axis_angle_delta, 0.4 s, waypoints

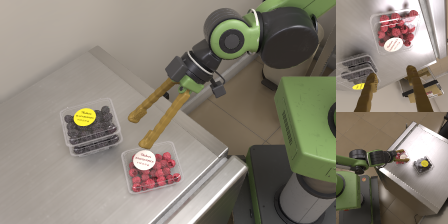R 123 -570 126, 33 -63 -70, 92 37 11, 60. Camera 517 -509 715, -60 -1 -80, 0 100 -1

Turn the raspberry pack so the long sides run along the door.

position: 4.6 -3.2 -3.3; rotation: -0.82 0.54 -0.21 8.3
